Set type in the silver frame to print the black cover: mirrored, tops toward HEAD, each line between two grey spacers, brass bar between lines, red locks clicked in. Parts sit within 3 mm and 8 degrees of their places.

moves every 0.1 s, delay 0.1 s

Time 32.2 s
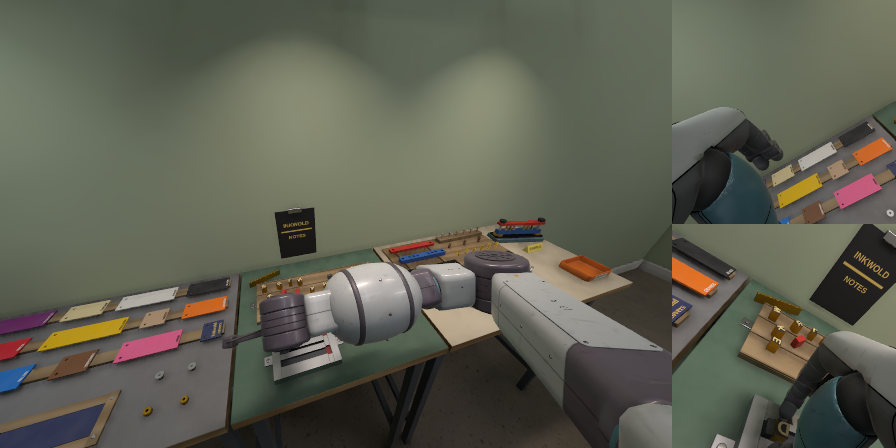C529 R466639347498600502484497599015t521533653i523582654m509554589e586585341 L373529298499600500534500406119t522514652i530370654m506370654e335537188

R500487501t500505500i500498500m500501501
R500481502m500500497
R499480507t500499500i500501500m500500501
R498484516t500498500i499500500
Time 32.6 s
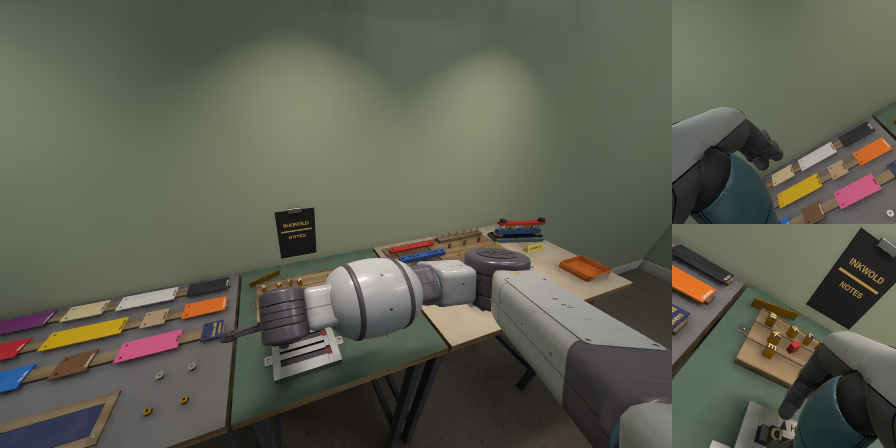C529 R466634347498600503484497599011t522537653i523581655m509555591e585583342 L373529298499600500534500406119t522514652i530370654m506370654e335537188

R497490527i500501500e501488503
R496496537500501500500i500499500e501489503
R495500543e500492502
R495501546501501500500e499495502
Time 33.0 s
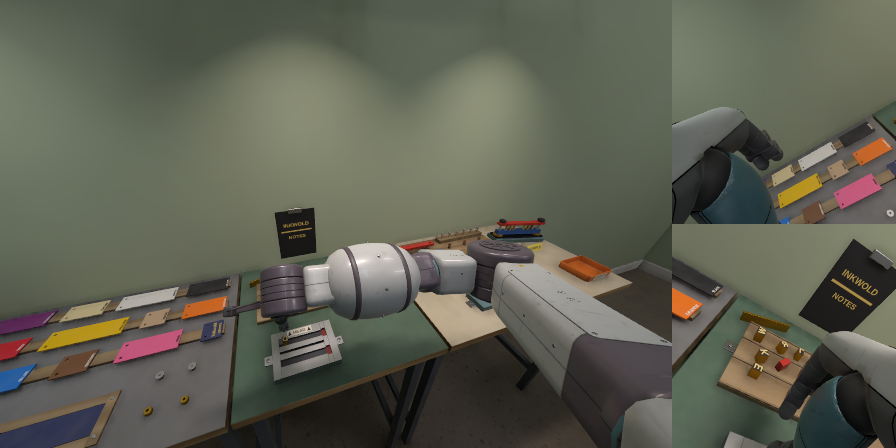C529 R465630357498600502484497599013t521535653i523582655m509554592e586579343 L373529298499600500534500406119t522514652i530370654m506370654e335537189

R495499547e497494503
R495500546e496495503 L500500500
R494500546e494497502
R494500547501501500500e492496503
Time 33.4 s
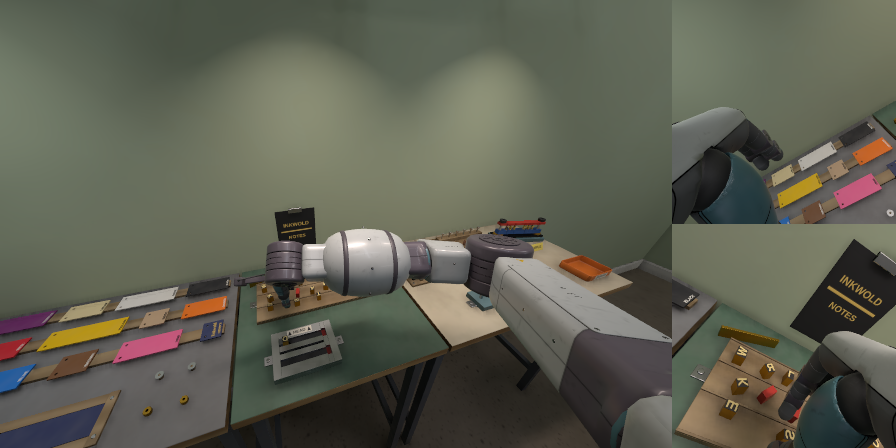C529 R464630374499600503485497599012t521535653i523581655m509554592e584576344 L373529298499600500534500406119t522514652i530370654m506370654e335537189

R494502546e490497503
R494505543e490499503
R496505536e491500502
R497506526e493501501
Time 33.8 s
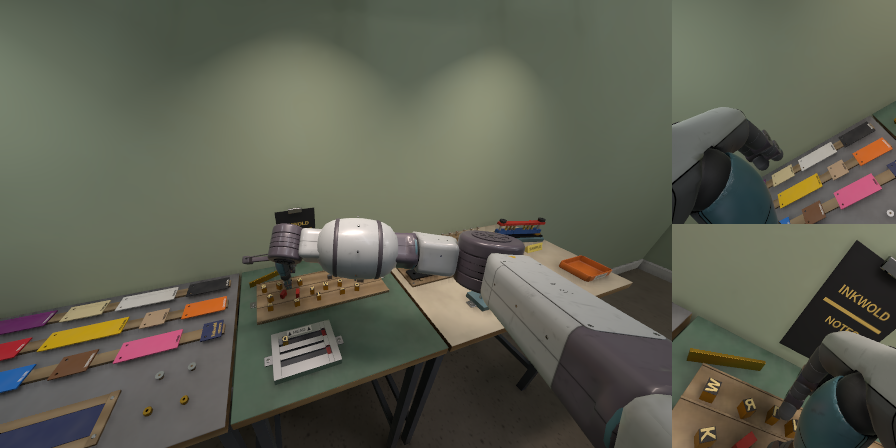C529 R461630396499600503486497599012t521535653i523581655m509554592e580575346 L373529298499600500534500406119t522514652i530370654m506370654e335537189

R498504516502500501500
R499504507
hold
R500501500
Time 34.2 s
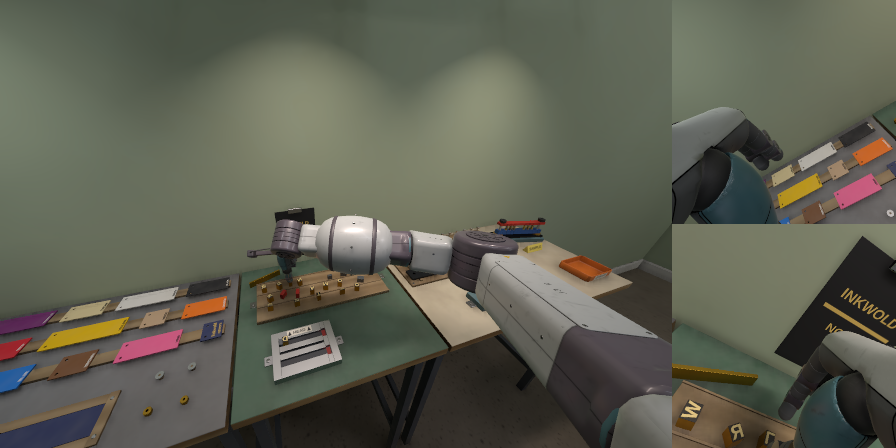C529 R461633404499600504486496599012t521535653i523581655m509554592e578576346 L373529298499600500534500406119t522514652i530370654m506370654e335537189

hold
hold
hold
R500502500500501500500
